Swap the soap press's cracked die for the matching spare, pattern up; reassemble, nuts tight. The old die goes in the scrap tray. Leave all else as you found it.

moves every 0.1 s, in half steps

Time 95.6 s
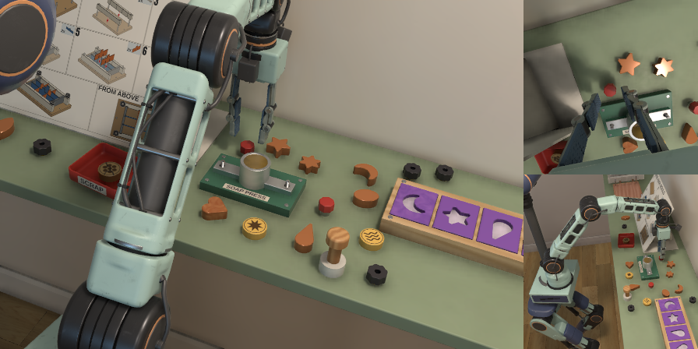C538 R511700535500600499594500467045e489613452

R499506498500500500500
hold
R500500500
hold
hold
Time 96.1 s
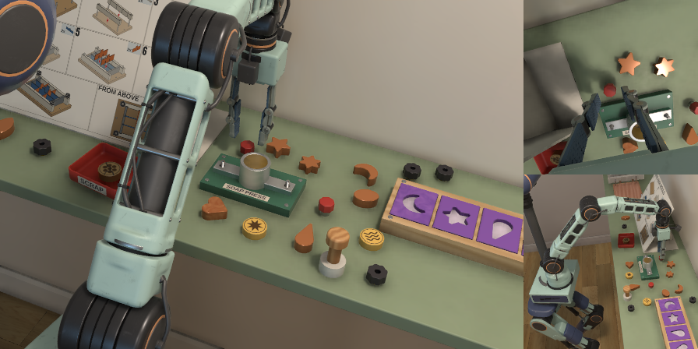C538 R511701535500600499594500467045e489613452

R501510502
R499520504
R499530504
R501532502
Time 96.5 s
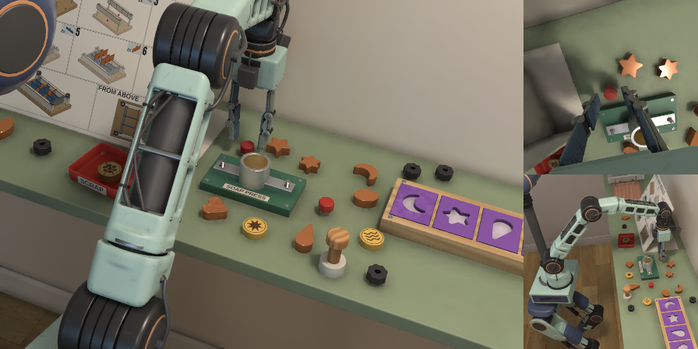C538 R511704535500600499594500467045e489614453

R500522500
R500508500
hold
R500500500502500499460
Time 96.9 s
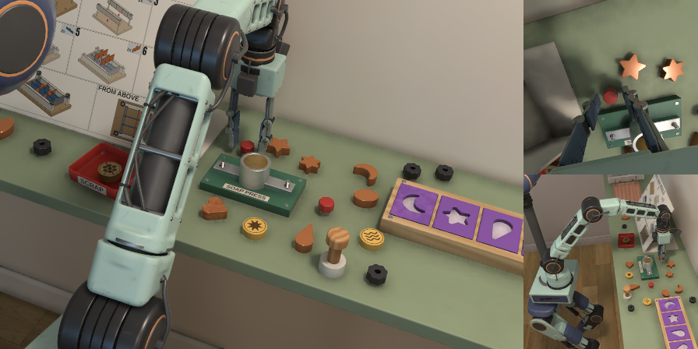C538 R511707535500600499594500467045e489614454

R500500500502500499460
R500500500500500500460
R500500500500500500461
hold
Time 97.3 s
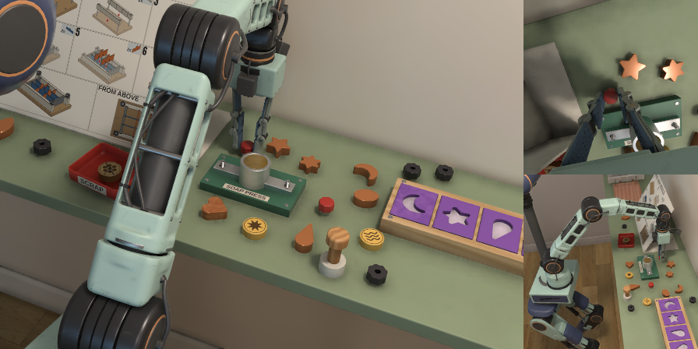C538 R511707535500600500594500467027e489614454

hold
hold
hold
R500492500
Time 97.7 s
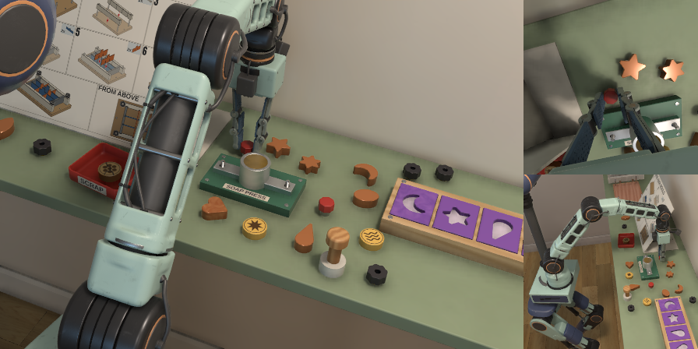C538 R511707535500600500594500467027e489614454

R500480500
R499454498500494500500
R499430496498482501500
R495430491498448501500
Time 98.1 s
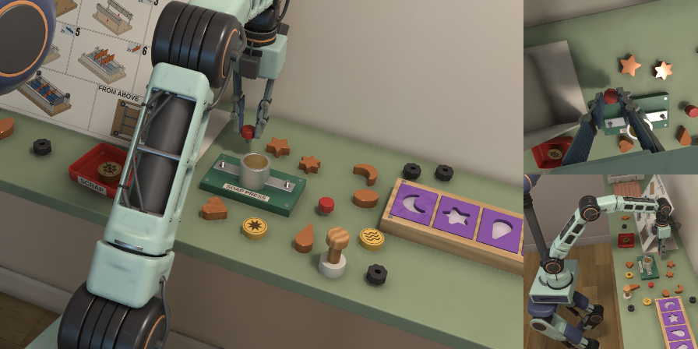C538 R510696535500600500598500478027e489612452

R491444484500412500500
R487464479500396500500
R487476479500390500500
R487486479500390500500
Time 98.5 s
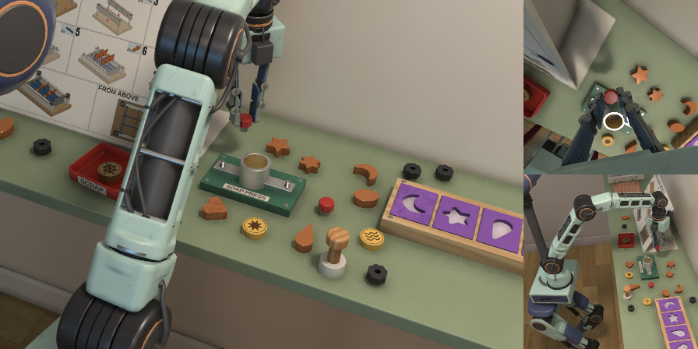C538 R508688531500600500584500554027e490609446

R489490478500390500500
R487496479498392501500
R487498481498394501500
R487500481500392500500
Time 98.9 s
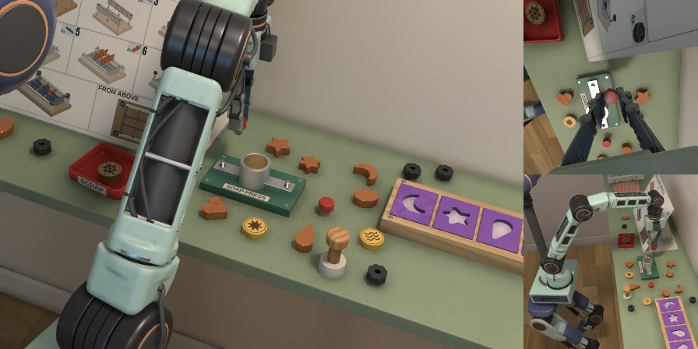C538 R505687526500600499519501598027e492606441

R487498479500392500500
R487500481500392500500
R487502481500394500500
R487504479501392502500
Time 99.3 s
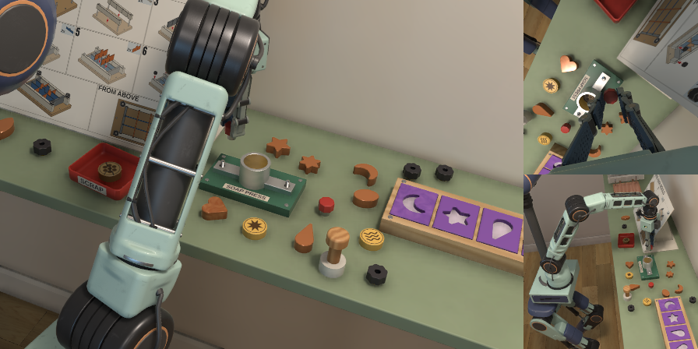C538 R502688522500600500442500581027e494604436

R487506479501392502500
R489516480500394500500
R488524483500402500500
R491530486500428500500e523504492
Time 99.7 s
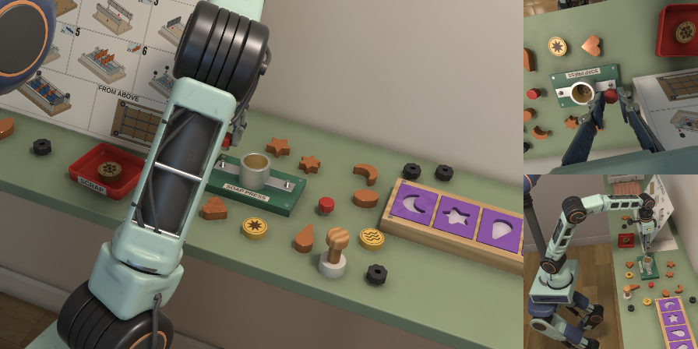C538 R500691518500600500403500526027e497603432

R495532491500458500500e541514497
R499520496501482502500e535512499
R500506500501494502500
hold
